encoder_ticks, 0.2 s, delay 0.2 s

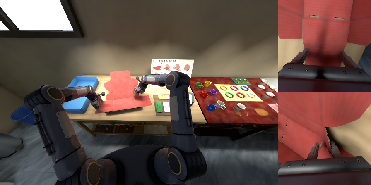R joints -2 62 4 68 -1 43 -28, 628 -71 52, 13 39 -91, 53 -80 -26, 36. L joints 13 55 2 76 -15 48 -91, 565 260 16, 0 -17 -99, -100 -1 0, 100. Torso joints 511. Base. Head -9 49. Camera 49 -13 742, 65 -10 -75, -15 -99 0
2030,2754,2091,2817,2033,2535,1725,36,2197,2675,2067,2908,1873,2593,1011,100,511,0,0,2048,1950,2602

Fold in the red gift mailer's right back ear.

2064,2766,2125,2787,2038,2573,1665,36,2204,2688,2070,2912,1870,2579,999,100,510,0,0,2048,1950,2602
